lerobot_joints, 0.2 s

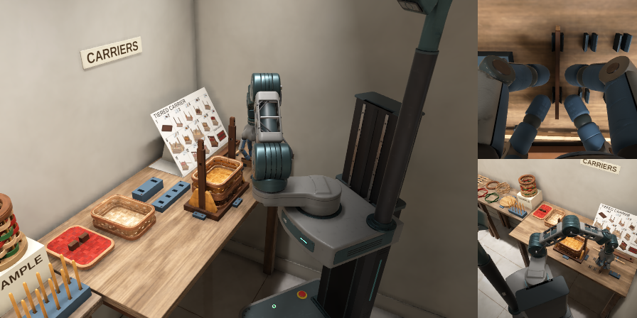R joints 24 88 43 83 1 55 -105, 39 -491 863, -1 1 -100, 99 -13 -1, 30, tips 0 -25 158, 24 0 158, 0 24 158, -24 0 157. Torso joints 583. Base. Camera 739 766 1646, -39 -78 -49, -90 44 2
{"j1.pos": 24.0, "j2.pos": 87.8, "j3.pos": 42.7, "j4.pos": 83.0, "j5.pos": 0.8, "j6.pos": 54.6, "j7.pos": -105.1, "grip.pos": 19, "thumb_x.pos": 0.0, "thumb_y.pos": -24.6, "thumb_z.pos": 157.5, "index_x.pos": 24.2, "index_y.pos": 0.0, "index_z.pos": 157.6, "middle_x.pos": 0.0, "middle_y.pos": 24.4, "middle_z.pos": 157.6, "ring_x.pos": -24.2, "ring_y.pos": 0.0, "ring_z.pos": 157.0, "t1.pos": 583.4, "forward.pos": 0.0, "left.pos": 0.0, "turn_left.pos": 0.0}

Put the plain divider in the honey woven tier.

{"j1.pos": 23.8, "j2.pos": 88.1, "j3.pos": 44.4, "j4.pos": 83.6, "j5.pos": 0.6, "j6.pos": 51.9, "j7.pos": -104.9, "grip.pos": 19, "thumb_x.pos": 0.0, "thumb_y.pos": -24.9, "thumb_z.pos": 157.7, "index_x.pos": 24.1, "index_y.pos": 0.0, "index_z.pos": 158.0, "middle_x.pos": 0.0, "middle_y.pos": 24.8, "middle_z.pos": 157.8, "ring_x.pos": -24.6, "ring_y.pos": 0.0, "ring_z.pos": 157.6, "t1.pos": 583.4, "forward.pos": 0.2, "left.pos": 0.0, "turn_left.pos": 0.0}
